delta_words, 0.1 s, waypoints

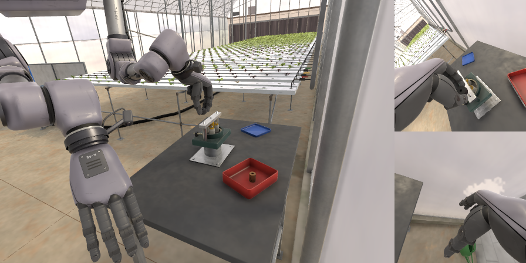R -148 279 269, 0 100 0, 56 0 -83, 96, tips 15 -12 123, 26 105 124, 5 106 125, -16 106 122, -40 102 103. L 1 215 652, 0 100 0, -60 1 -80, 18, tips 15 -29 124, 22 -62 125, 5 -63 126, -12 -43 56, -28 -40 50. Camera 412, -3 41 91, 100 8 0

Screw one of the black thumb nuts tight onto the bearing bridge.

R right 0 cw 1 L down 5 cw 1 close 16t501486496i499507498m500509497r500500500l500500500
